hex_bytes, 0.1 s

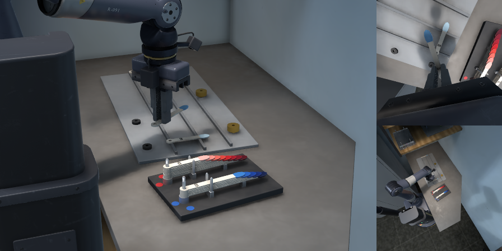R -59 535 1160, 0 100 1, 81 0 -58, 11. Base. Camera 1402, 0 43 90, 100 1 0

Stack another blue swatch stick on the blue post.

76D8F27E17FC7FB8D4FFF800800800
